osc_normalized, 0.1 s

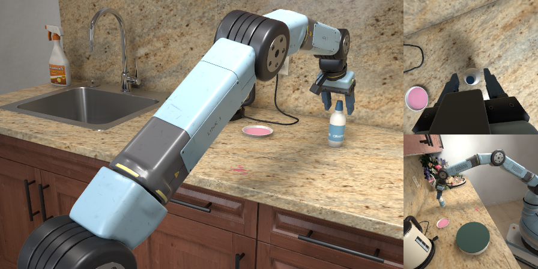R 921 571 1032, 36 27 -89, 60 -80 0, 59. Camera 193 -613 1425, 24 91 -34, 97 -25 0

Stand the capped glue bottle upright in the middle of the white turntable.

[0.001, 0.000, -0.058, 0.000, 0.000, 0.000, -0.27]
